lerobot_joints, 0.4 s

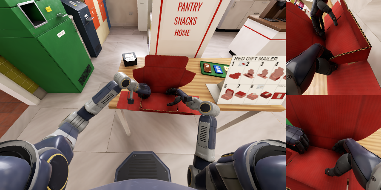R joints 81 7 -64 115 47 -71 6, 469 -167 841, 20 62 -76, 98 -9 18, 71, tips 15 4 124, 21 91 125, 4 90 126, -12 90 122, -27 90 109. L joints 24 50 -65 91 58 -72 -36, 494 -10 817, 21 2 -98, -16 99 -1, 0, tips 14 -37 124, 20 -51 123, 4 -51 125, -12 -53 121, -28 -52 109. Torso joints 489. Base. Head 0 52. Camera 106 -1 1344, 61 0 -79, 0 -100 0
{"right_j1.pos": 80.7, "right_j2.pos": 7.0, "right_j3.pos": -64.4, "right_j4.pos": 114.8, "right_j5.pos": 46.5, "right_j6.pos": -70.8, "right_j7.pos": 5.9, "right_grip.pos": 74, "right_thumb_x.pos": 14.9, "right_thumb_y.pos": 4.1, "right_thumb_z.pos": 124.4, "right_index_x.pos": 21.0, "right_index_y.pos": 90.7, "right_index_z.pos": 125.5, "right_middle_x.pos": 3.7, "right_middle_y.pos": 89.6, "right_middle_z.pos": 125.6, "right_ring_x.pos": -12.5, "right_ring_y.pos": 90.0, "right_ring_z.pos": 121.8, "right_little_x.pos": -27.1, "right_little_y.pos": 90.1, "right_little_z.pos": 108.9, "left_j1.pos": 24.4, "left_j2.pos": 49.6, "left_j3.pos": -64.5, "left_j4.pos": 90.6, "left_j5.pos": 57.9, "left_j6.pos": -72.0, "left_j7.pos": -35.8, "left_grip.pos": 0, "left_thumb_x.pos": 13.6, "left_thumb_y.pos": -37.5, "left_thumb_z.pos": 123.7, "left_index_x.pos": 20.1, "left_index_y.pos": -50.6, "left_index_z.pos": 123.5, "left_middle_x.pos": 3.6, "left_middle_y.pos": -51.3, "left_middle_z.pos": 124.6, "left_ring_x.pos": -12.5, "left_ring_y.pos": -52.6, "left_ring_z.pos": 121.2, "left_little_x.pos": -28.1, "left_little_y.pos": -52.0, "left_little_z.pos": 109.5, "t1.pos": 489.2, "forward.pos": 0.0, "left.pos": 0.0, "turn_left.pos": 0.0, "pan.pos": -0.1, "tilt.pos": 52.0}

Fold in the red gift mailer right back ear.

{"right_j1.pos": 83.4, "right_j2.pos": 4.5, "right_j3.pos": -64.0, "right_j4.pos": 115.4, "right_j5.pos": 47.0, "right_j6.pos": -73.0, "right_j7.pos": 2.7, "right_grip.pos": 70, "right_thumb_x.pos": 14.9, "right_thumb_y.pos": 7.3, "right_thumb_z.pos": 124.3, "right_index_x.pos": 21.0, "right_index_y.pos": 87.4, "right_index_z.pos": 125.5, "right_middle_x.pos": 3.7, "right_middle_y.pos": 87.7, "right_middle_z.pos": 125.3, "right_ring_x.pos": -12.5, "right_ring_y.pos": 87.9, "right_ring_z.pos": 121.8, "right_little_x.pos": -27.1, "right_little_y.pos": 88.7, "right_little_z.pos": 109.0, "left_j1.pos": 24.6, "left_j2.pos": 48.9, "left_j3.pos": -65.0, "left_j4.pos": 89.8, "left_j5.pos": 57.7, "left_j6.pos": -71.4, "left_j7.pos": -36.4, "left_grip.pos": 0, "left_thumb_x.pos": 16.0, "left_thumb_y.pos": -50.6, "left_thumb_z.pos": 119.9, "left_index_x.pos": 20.0, "left_index_y.pos": -47.4, "left_index_z.pos": 123.0, "left_middle_x.pos": 4.5, "left_middle_y.pos": -46.1, "left_middle_z.pos": 122.9, "left_ring_x.pos": -12.3, "left_ring_y.pos": -51.6, "left_ring_z.pos": 120.8, "left_little_x.pos": -27.6, "left_little_y.pos": -50.8, "left_little_z.pos": 109.1, "t1.pos": 489.5, "forward.pos": 0.1, "left.pos": -0.1, "turn_left.pos": 0.0, "pan.pos": -0.2, "tilt.pos": 51.9}
